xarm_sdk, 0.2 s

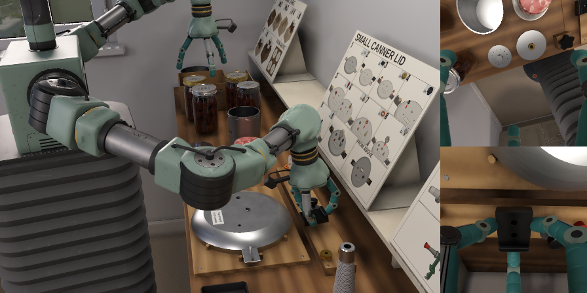R 578 -346 51, 19 -3 -98, 62 78 9, 44, tips 0 -30 146, 26 16 147, -25 15 146. L 459 161 299, 0 0 -100, 0 -100 0, 142, tips 0 82 147, 71 -41 147, -71 -41 147. Base. Camera 129 -1177 673, 24 87 -43, 96 -29 -5
right.set_servo_cartesian([578.4, -346.2, 51.3, 174.7, 9.5, 140.8])
right.set_gripper_position(262)
right.move_thumb(0.0, -29.7, 146.3)
right.move_index(26.4, 15.7, 146.5)
right.move_middle(-25.3, 14.8, 145.8)
left.set_servo_cartesian([459.4, 160.6, 298.6, -179.9, 0.1, 0.0])
left.set_gripper_position(850)
left.move_thumb(0.0, 82.0, 146.6)
left.move_index(71.1, -41.0, 146.5)
left.move_middle(-71.1, -41.0, 146.5)
base.move(0.0, 0.0, 0.0)

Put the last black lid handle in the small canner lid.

right.set_servo_cartesian([543.4, -347.9, 73.8, 178.4, 10.6, 160.6])
right.set_gripper_position(176)
right.move_thumb(0.0, -16.5, 141.4)
right.move_index(9.3, 5.0, 139.3)
right.move_middle(-10.6, 5.8, 139.6)
left.set_servo_cartesian([458.9, 160.5, 298.9, -179.9, 0.1, 0.0])
base.move(0.0, -0.2, 0.0)
